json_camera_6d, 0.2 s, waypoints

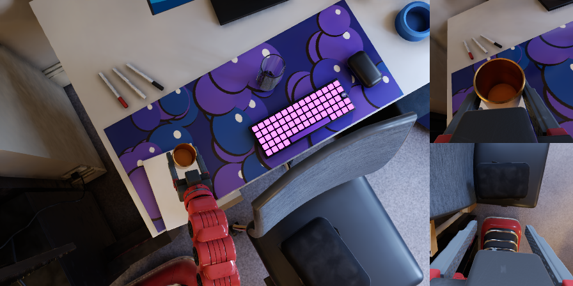R 275 364 831, 0 12 99, 49 87 -11, 80. L -84 30 1029, -29 -65 70, 96 -22 20, 58. Camera 1887, -1 -12 -99
{"right": {"position": [0.275, 0.364, 0.831], "rotation": [0.873, -0.485, 0.054, 0.488, 0.867, -0.105], "gripper": 0.080}, "left": {"position": [-0.084, 0.030, 1.029], "rotation": [-0.026, -0.729, -0.684, 0.955, -0.220, 0.198], "gripper": 0.058}}

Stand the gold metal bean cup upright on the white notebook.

{"right": {"position": [0.274, 0.364, 0.830], "rotation": [0.873, -0.485, 0.052, 0.488, 0.867, -0.104], "gripper": 0.080}, "left": {"position": [-0.100, 0.092, 1.053], "rotation": [-0.228, -0.663, -0.713, 0.910, -0.405, 0.085], "gripper": 0.049}}
